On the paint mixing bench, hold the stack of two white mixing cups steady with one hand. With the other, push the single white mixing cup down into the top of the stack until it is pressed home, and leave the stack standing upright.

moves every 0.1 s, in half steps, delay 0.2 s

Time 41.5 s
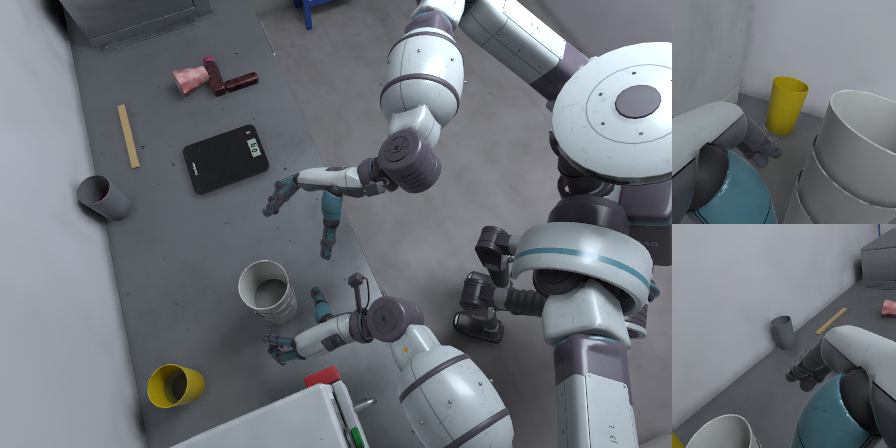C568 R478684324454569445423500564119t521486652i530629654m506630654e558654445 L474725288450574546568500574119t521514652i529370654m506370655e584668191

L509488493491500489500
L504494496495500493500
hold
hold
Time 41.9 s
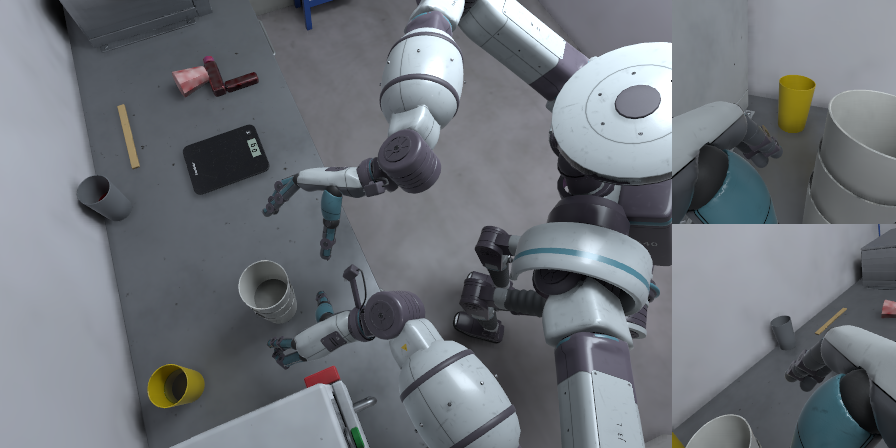C568 R478684324454569445423500564119t521486652i530629654m506630654e558654445 L477723286457581540568500573119t521514652i529370654m506370655e585665192

hold
hold
hold
hold
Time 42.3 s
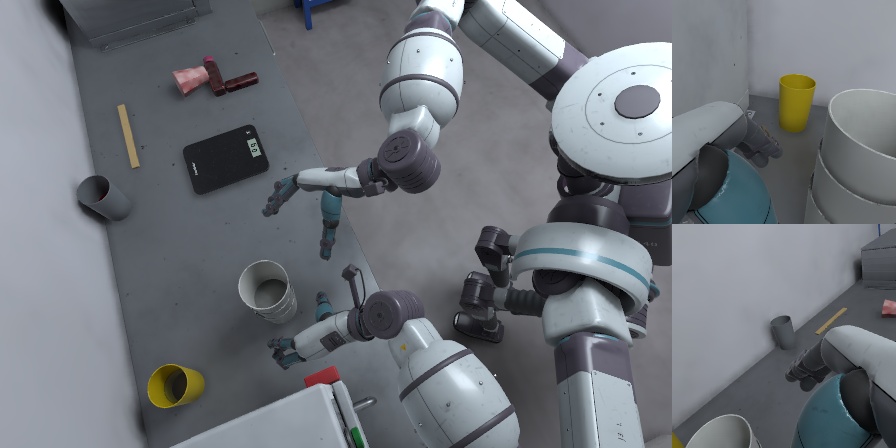C568 R478684324454569445423500564119t521486652i530629654m506630654e558654445 L477723286457581540568500573119t521514652i529370654m506370655e585665192

hold
hold
hold
hold
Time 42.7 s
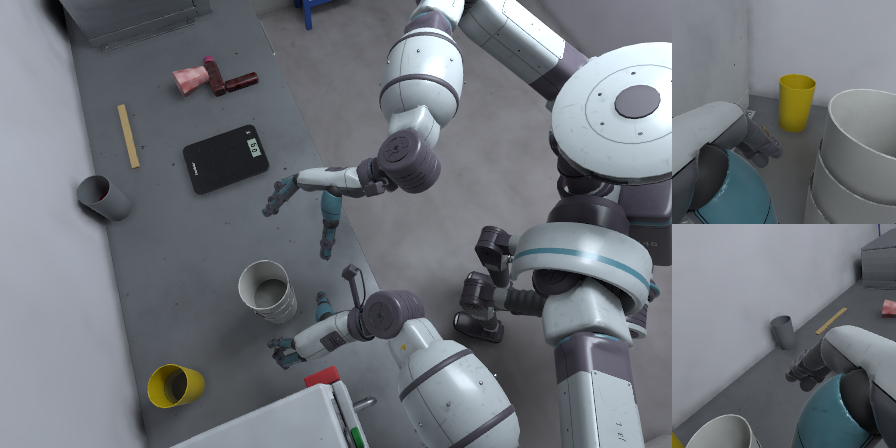C568 R478684324454569445423500564119t521486652i530629654m506630654e558654445 L477723286457581540568500573119t521514652i529370654m506370655e585665192

done
